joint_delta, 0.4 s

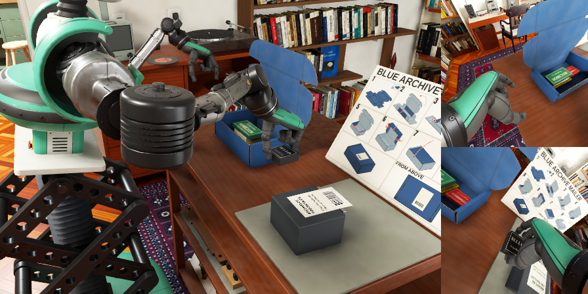R joints 128 87 -124 133 57 -59 52, 460 -279 861, -1 -1 -100, 100 5 -1, 31, tips 15 17 124, 16 81 125, 6 45 63, -10 42 56, -22 41 51. L joints 26 28 16 114 60 -96 11, 502 274 891, -8 -46 -88, -99 15 1, 44, tips 15 -6 124, 15 -87 126, 6 -43 74, -10 -40 66, -21 -39 60. Torso joints 182. Base. Camera -4 -962 1298, 37 81 -46, 91 -42 -2

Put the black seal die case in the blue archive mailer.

R453236540437479471735485t501525494i502473495m500500500r500500500l500500500 L499500501500501500500499t499499500i500499500m500500500r500500499l500500500 B500500500
